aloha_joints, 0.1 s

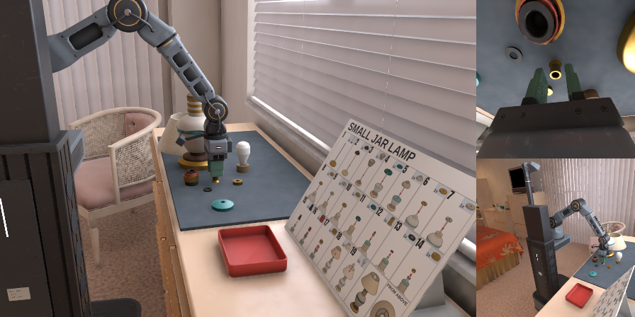R joints 88 52 94 1 34 -2, 81 -487 46, 1 0 -100, 100 6 1, 31. Torso joints 512. Base. Camera -1107 -350 498, 93 -16 -33, -17 -99 0
[1.529, 0.909, 1.637, 0.012, 0.597, -0.031, 0.33, 0.512, 0.000, 0.000, 0.000]

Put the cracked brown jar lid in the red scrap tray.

[1.539, 0.829, 1.647, 0.056, 0.678, -0.013, 0.76, 0.512, 0.000, 0.000, 0.000]
